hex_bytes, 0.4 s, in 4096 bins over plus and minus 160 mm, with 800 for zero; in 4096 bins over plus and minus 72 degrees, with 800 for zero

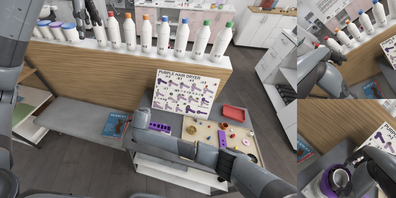R -36 638 397, 0 100 3, 9 -3 100, 31, tips 16 14 123, 26 79 125, 6 44 65, -13 42 58. L -198 154 456, 0 100 0, -10 0 -99, 96, tips 17 13 122, 29 -106 123, 6 -107 125, -18 -107 121. Base. Camera 1624, 0 75 66, 100 0 0

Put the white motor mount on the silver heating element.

70E82B6678007FA82AA5F80E8118008057F37FF8008008188007F4818800800800800800800000800800800800800800800800800800800800800800800
